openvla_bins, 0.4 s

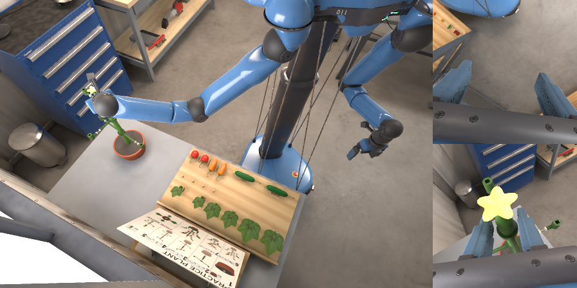R -465 -181 947, -52 -26 82, 77 -57 30, 37. L 660 53 1098, 2 49 87, 100 -9 3, 94. Base. Camera 1158, -2 -49 -87

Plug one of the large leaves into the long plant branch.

136 132 115 128 128 128 100 128 128 128 128 128 128 255 128 128 128
